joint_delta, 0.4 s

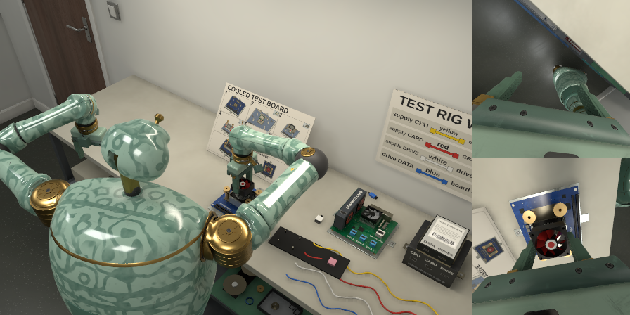R joints 110 33 -110 99 126 -91 23, 497 -154 960, -1 0 -100, -91 40 1, 59. L joints 104 73 -80 121 146 -129 95, 396 340 1063, 0 0 -100, 0 -100 0, 110. Torso joints 308. Base. Camera -532 -437 1981, 73 22 -64, 27 -96 -2

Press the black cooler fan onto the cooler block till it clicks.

R492497500497483511500490 B500500500
